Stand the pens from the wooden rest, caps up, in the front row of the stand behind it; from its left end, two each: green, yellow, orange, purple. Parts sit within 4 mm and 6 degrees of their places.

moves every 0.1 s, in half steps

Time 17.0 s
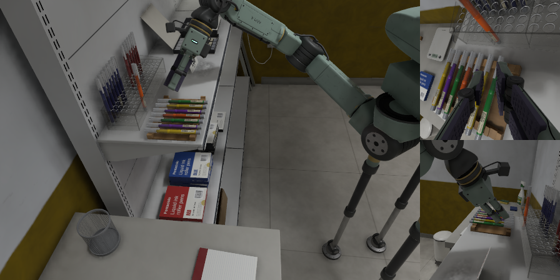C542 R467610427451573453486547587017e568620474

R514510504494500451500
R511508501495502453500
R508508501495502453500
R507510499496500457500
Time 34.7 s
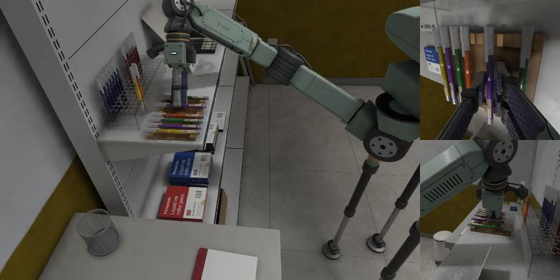C542 R469619418492585447512553584010e547619455

R500506500
hold
hold
R500500500500500500510
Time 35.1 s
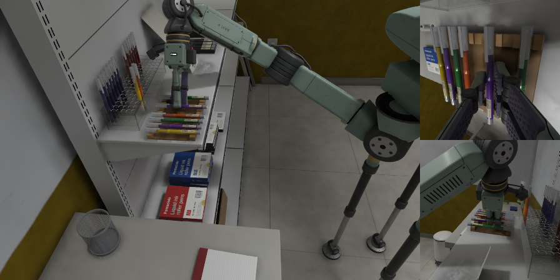C542 R469619418492585447513553584010e547619455

R500500500500500500506
hold
hold
R500498500
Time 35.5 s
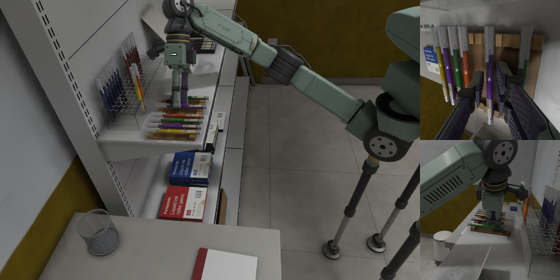C542 R469619418492585448513553584017e548619455

R501492504
R501482507
R500474497
R499470483
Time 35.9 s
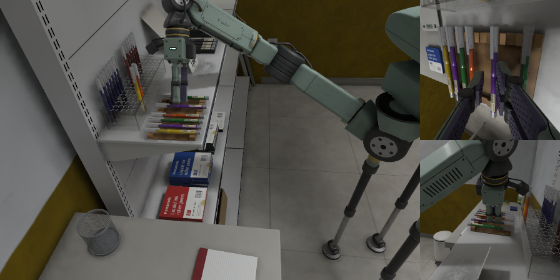C542 R469615418492585447513553584017e547617453

R495478468
R494492461
R495504471
R497508484
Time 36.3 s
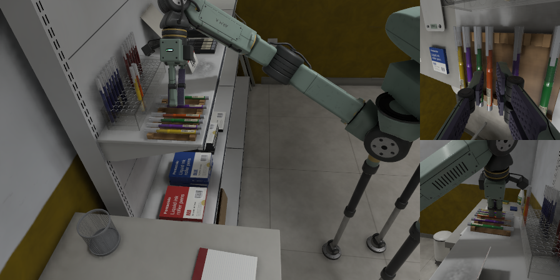C542 R468614411492585448513553584017e545615449

R499506493
hold
hold
hold
R499512496
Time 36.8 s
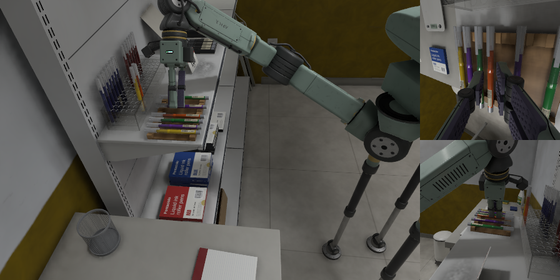C542 R468614411492585448512553584017e545615450

R497524490
R497524487
R498518488
R499512493
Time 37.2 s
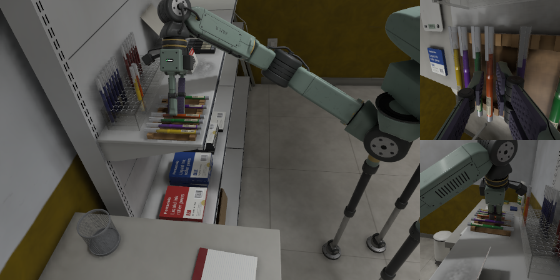C542 R467619408492585448512553584017e545619452

R499506496500500500491
hold
R500500500
hold
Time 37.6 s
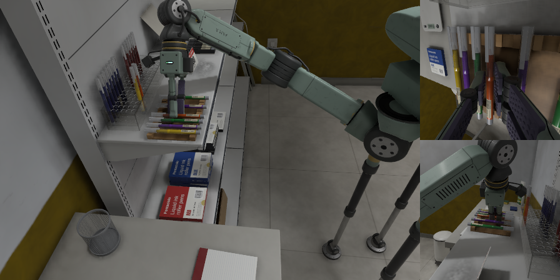C542 R467619407492585448512553584012e545619452

hold
hold
R500500500500500500497
R498494501500500500497
